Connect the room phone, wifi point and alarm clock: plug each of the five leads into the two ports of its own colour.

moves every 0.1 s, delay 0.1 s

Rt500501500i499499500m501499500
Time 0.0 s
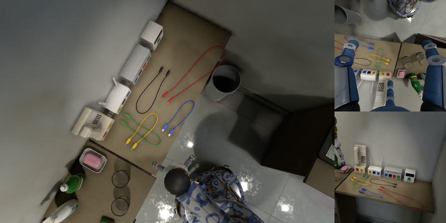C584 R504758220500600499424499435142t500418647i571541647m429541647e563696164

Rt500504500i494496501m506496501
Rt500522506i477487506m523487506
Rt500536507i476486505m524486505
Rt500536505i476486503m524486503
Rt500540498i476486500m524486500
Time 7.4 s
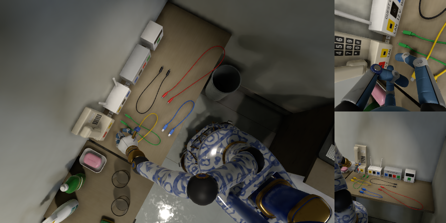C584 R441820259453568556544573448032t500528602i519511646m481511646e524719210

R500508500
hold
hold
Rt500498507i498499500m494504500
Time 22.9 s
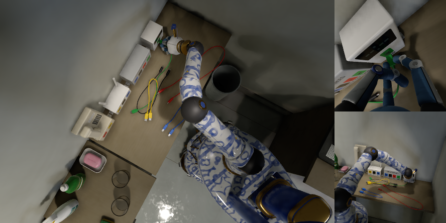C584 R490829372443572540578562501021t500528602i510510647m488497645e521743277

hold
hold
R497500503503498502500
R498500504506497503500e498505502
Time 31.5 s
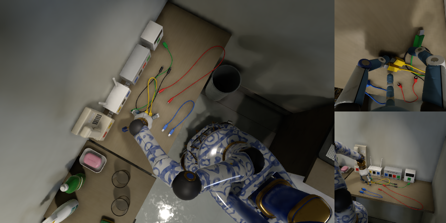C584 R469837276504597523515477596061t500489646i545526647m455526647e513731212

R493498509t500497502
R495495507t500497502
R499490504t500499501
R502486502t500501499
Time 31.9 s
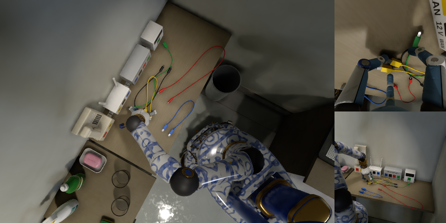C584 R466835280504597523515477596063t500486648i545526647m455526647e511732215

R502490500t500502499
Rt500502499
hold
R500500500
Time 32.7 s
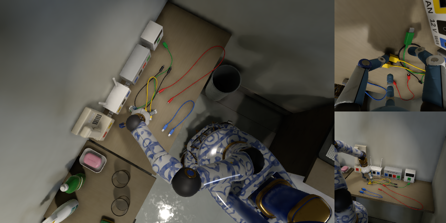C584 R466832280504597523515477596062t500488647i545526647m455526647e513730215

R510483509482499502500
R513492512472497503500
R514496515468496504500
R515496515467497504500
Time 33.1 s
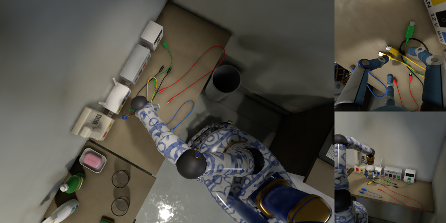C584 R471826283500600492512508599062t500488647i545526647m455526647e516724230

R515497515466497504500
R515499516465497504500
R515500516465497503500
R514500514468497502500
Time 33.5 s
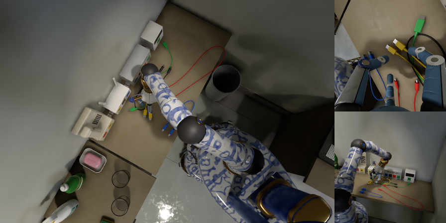C584 R476824288497587451507549587062t500488647i545526647m455526647e517731258

R509500509480498502500
hold
R501500499498500500500
hold
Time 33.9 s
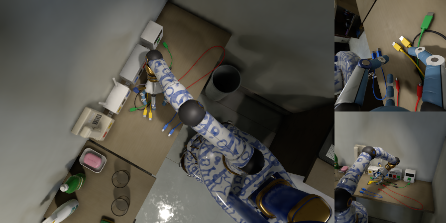C584 R480824291497569427503573568062t500488647i545526647m455526647e519743274

hold
Rt500511496i490495500m510495500
Rt500528480i484491502m515491502
Rt500533471i485491501m515491501
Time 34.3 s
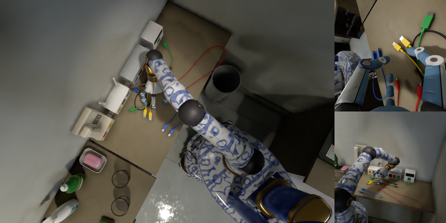C584 R480824291497568427503573568051t500494645i541524647m459524647e519743275

Rt500528468i485491500m515491500
Rt500515478i485491499m515491499
Rt500507487
Rt500501491i493496499m507496499
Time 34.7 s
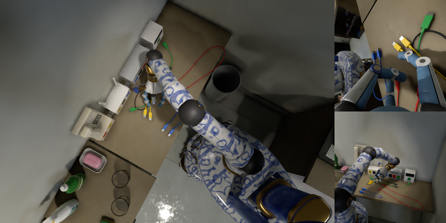C584 R480824291497568427503573568038t500528610i523513648m477513647e519743275

Rt500500494
Rt500499495
Rt500499496
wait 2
R493510486508498500500e491491479
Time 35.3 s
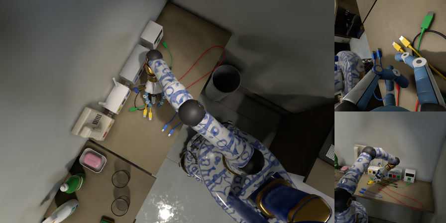C584 R480824291497568427503573568031t500528600i518510647m481510647e519743275

R488520474516496500500e485483461
R489522474515496500500t500500501
R493521485510497500500
R496519494505499500500t500500502
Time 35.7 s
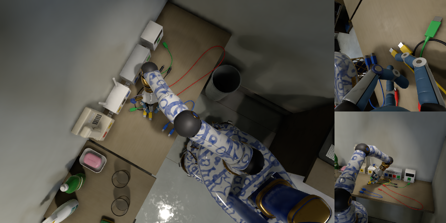C584 R476831283500579439500561579031t500528600i518510647m482510647e514739263

R499516497i501502501
R500510499501500500500i504507503
R500506499i510517506
Ri514527507m500502501
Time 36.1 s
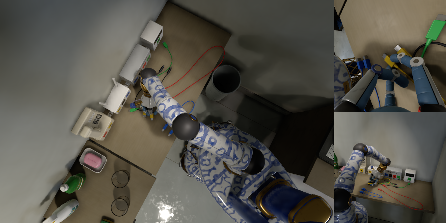C584 R475836282500582443499557582025t500528602i512501643m482509646e513740261

Ri513529506m500503501
Ri513529506m499504501
Ri500519505m506498501
Ri485508500m516491495
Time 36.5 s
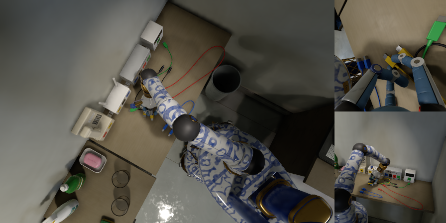C584 R476836281499582443498557582026t500528602i513504643m482511647e513739261

Rm515491495
hold
R500506498499500498500i490511500m515496494
R501505498i491512499
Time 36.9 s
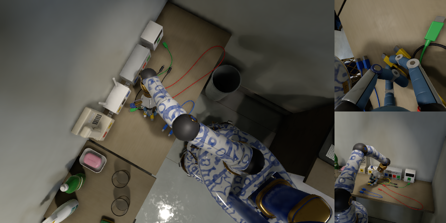C584 R475836282499582443498557582021t500528602i508501645m482507648e513739261

Ri490511498m516496493
hold
Rt500500499
hold
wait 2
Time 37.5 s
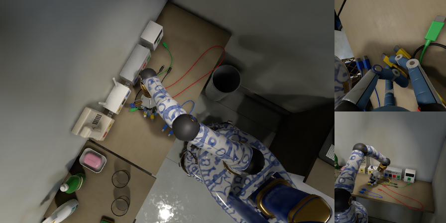C584 R475836282499582443499557582021t500528601i508501645m482507648e513739261

Rt500501501i487498491m517494493
Ri486498490m521492490
Ri486499491
Ri487503494m519496492
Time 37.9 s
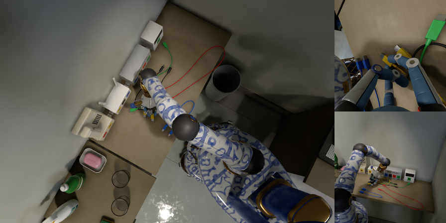C584 R475837282500582443499557582021t500528602i508497643m483504647e513740261

hold
Ri487504494
Rt500499499i488503494
hold
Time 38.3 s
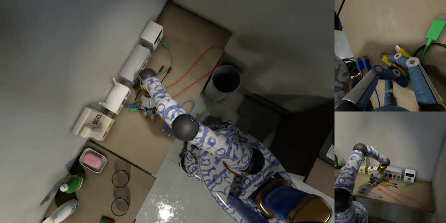C584 R475837282500582443499557582021t500529602i509496642m484503647e512740261

R499502499
hold
hold
hold
hold
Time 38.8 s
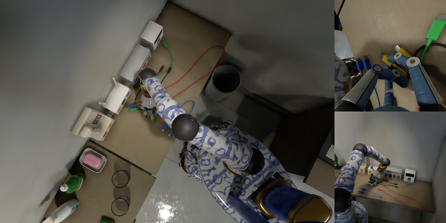C584 R475837282500582443499557582021t500528601i509496642m484503647e512740261

hold
R503498493499502500500
R507494485499504500500
R510494479500509500500
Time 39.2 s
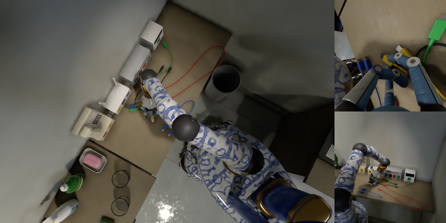C584 R476836280499582443501557582020t500528601i510496642m485505647e513739260

R511497478500513500500
R510502481500512500500
R507505488500509500500
R503504494
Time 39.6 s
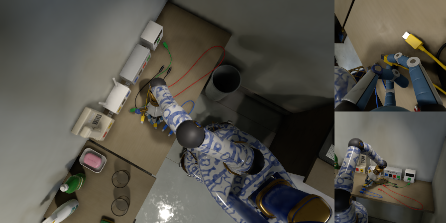C584 R480836271490582444514557581020t500528601i510496642m486508648e516730255

hold
hold
hold
Rt500501501i507505502m497502499
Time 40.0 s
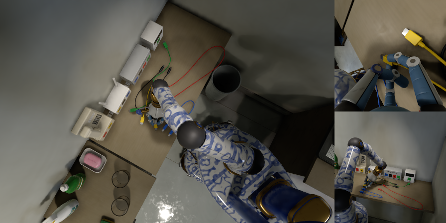C584 R481837270488582444516557580020t500528601i510495642m487507647e517729254

Ri510506499m490506499
Rt500500499i510506499m489506499
Rt500500499i510506498m487508501
Rt500499500i509505502m487509503
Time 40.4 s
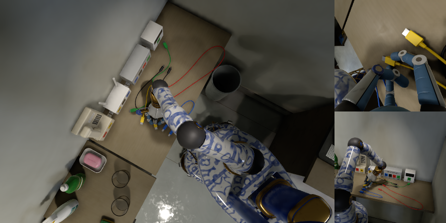C584 R481837270489582444516557580030t500528601i519500641m481509644e517729254

Rt500500501i505502503m492508505
Rm501504504
Rt500500501i499499501m509501502
Rt500500501m514500501
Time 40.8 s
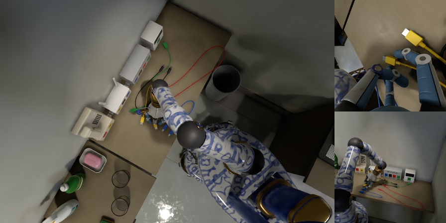C584 R481836270489582444516557580035t500528602i526503643m479509646e517729254

Rm514502501
Rm510503501
Rm501506502
Rm490509503
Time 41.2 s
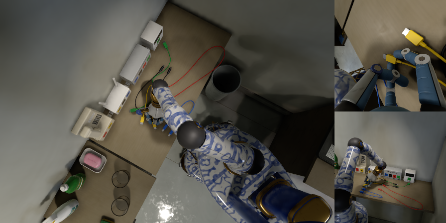C584 R481837270489582444516557580027t500528603i525503643m493506646e517729254

R500499501i499500500m488507501
R502488504498499500500i498500500m489504499
R505476510494498501500i499500500m488502498
R512471523487494502500i498503502m493500500
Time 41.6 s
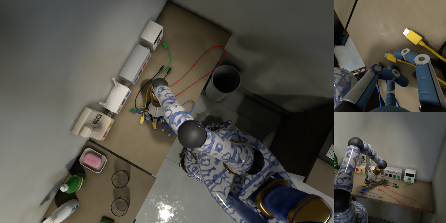C584 R481833271489581442515559579033t500528603i524503643m483511646e517728254

R518474533483491502500i496505502m499500501e504520539
R513484524487493502500i496506503m502500502e502518528
R505494508i496504502
Ri497503501m502500500
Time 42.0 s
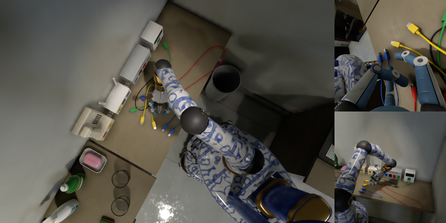C584 R487824281493569428507572569033t500528603i521507646m479511647e520733266

hold
R499501499501499500500
R492507489505494499500m501500500
R485514480510489499500
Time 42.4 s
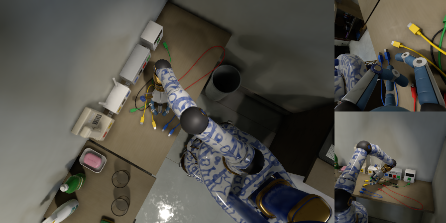C584 R486824280494569428505572569031t500528603i518510647m481511647e520733266

R483517476513487500500
R485516478512488501500
R490516486508492501500
R494517493504496500500
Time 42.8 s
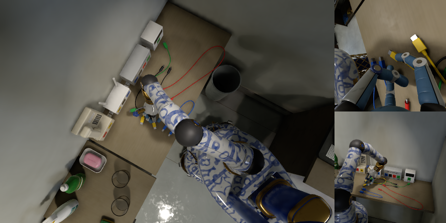C584 R480832271506580441491560580031t500528603i518510647m482511647e515733256

R498514498502499500500
R500511499
hold
R500504499i500504501m499504501
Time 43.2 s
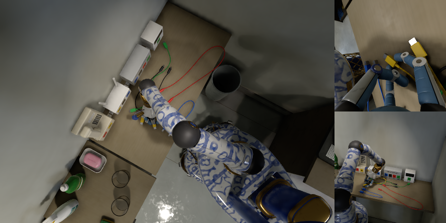C584 R479837270507582443490557581029t500528603i518508646m483508646e513735255

R500504499i501507502m497507502
Ri502511503m496510503
Ri489501501m510501502
Ri484497497m516497497
hold
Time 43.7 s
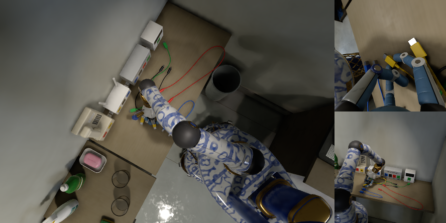C584 R479837270507582443490557581024t500528603i514506646m485506646e513735255

Ri490501498m510502498
Ri491504498m510504498
hold
Rm509505498
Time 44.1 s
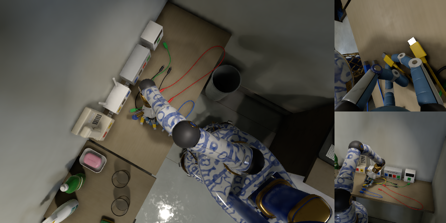C584 R479837270507582443490557581022t500528603i513504646m486504647e513735255

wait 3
Ri482493491m519494491
Ri481493490m521494490
hold
Ri481498491m519498491
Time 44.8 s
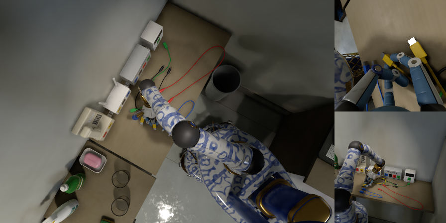C584 R479838270507582443490557581021t500528603i513501646m487501646e513735255

hold
hold
hold
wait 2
R499488499500502500500
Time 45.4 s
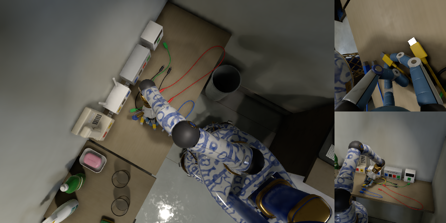C584 R479838270507582443490557581021t500528603i513501646m487500646e513735255

R497476498500507500500
R492472496500517501500e511479490
R486474495500525501500
R483478493500529501500
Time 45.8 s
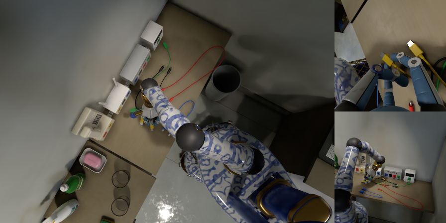C584 R476828269496582443504557582021t500528603i513501646m487500646e516729252

R484482493500531501500
R484486493500531501500
R483490493501531500500
R483494493501531500500
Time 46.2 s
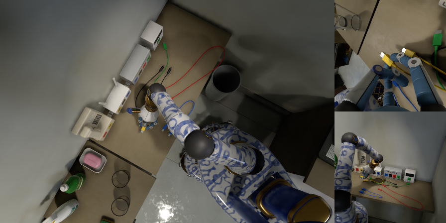C584 R468821266470582451540557572021t500528603i513501646m487500646e522719246

R484496492501531501500e512485478
R484498492501530501500
R483500492501530500500
R483501492501531500500
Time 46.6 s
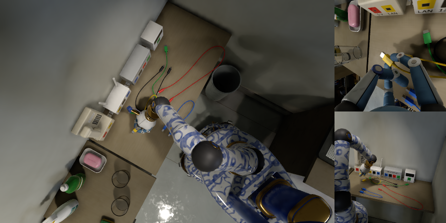C584 R460820263452583471569556546021t500528603i513501646m487500646e528713237

R483501492502531500500
R483501492502531500500
R482503493501531500500
R481506493501531500500e494506474
